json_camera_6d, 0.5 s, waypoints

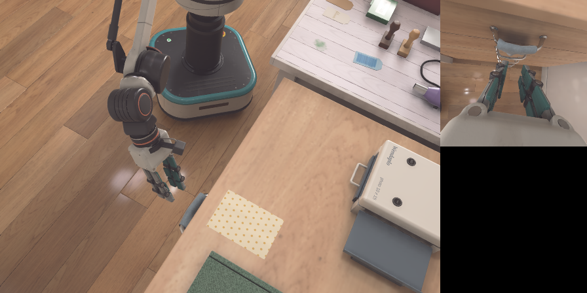R -125 101 995, 25 75 61, -60 62 -51, 32. Camera 1603, 10 -51 -86
{"arm": {"position": [-0.125, 0.101, 0.995], "rotation": [0.762, 0.235, -0.603, -0.596, 0.619, -0.512], "gripper": 0.032}}

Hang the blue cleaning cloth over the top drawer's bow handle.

{"arm": {"position": [-0.162, 0.041, 0.974], "rotation": [0.762, 0.235, -0.603, -0.596, 0.619, -0.511], "gripper": 0.078}}
